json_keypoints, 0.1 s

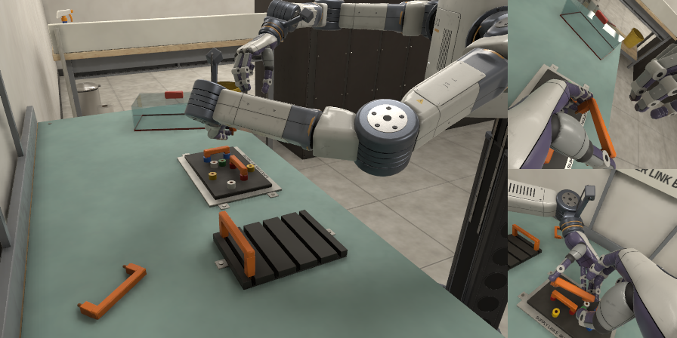R 571 68 213, -2 39 -92, 71 65 26, 45, tips 15 17 124, 24 77 125, 6 76 125, -10 40 66, -21 39 60. L 596 121 148, -63 -66 -40, -78 54 32, 95, tips 14 8 124, 21 -103 125, 4 -102 126, -13 -99 122, -27 -94 107. Base. Camera 480 1031 470, 9 -89 -44, -100 -10 -1
{"right": {"points": [573.3, 20.7, 323.9, 548.3, 46.6, 204.9, 594.2, 88.7, 221.9], "thumb": [15.0, 16.9, 123.9], "index": [23.8, 76.6, 125.2], "middle": [6.1, 76.4, 125.5], "ring": [-9.9, 40.3, 65.7], "little": [-21.1, 39.1, 59.9]}, "left": {"points": [671.9, 201.0, 195.9, 551.5, 152.7, 166.0, 640.8, 90.0, 129.3], "thumb": [14.2, 7.5, 124.4], "index": [21.3, -102.7, 125.2], "middle": [3.8, -102.4, 125.6], "ring": [-13.2, -98.8, 122.0], "little": [-27.2, -93.8, 107.4]}, "base": [0.0, 0.0, 0.000]}

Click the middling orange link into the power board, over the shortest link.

{"right": {"points": [573.0, 20.6, 323.9, 548.0, 46.5, 204.9, 594.0, 88.6, 222.0], "thumb": [15.1, 16.4, 123.9], "index": [23.1, 76.4, 125.0], "middle": [6.1, 76.6, 125.5], "little": [-21.7, 38.9, 59.2]}, "left": {"points": [659.8, 177.8, 193.1, 540.2, 130.4, 174.1, 612.2, 66.6, 145.3], "thumb": [15.8, -21.5, 127.6], "index": [20.2, -83.1, 128.7], "middle": [3.7, -92.9, 126.0], "ring": [-12.7, -96.0, 122.4], "little": [-28.0, -97.0, 105.7]}, "base": [-0.1, 0.1, 0.000]}
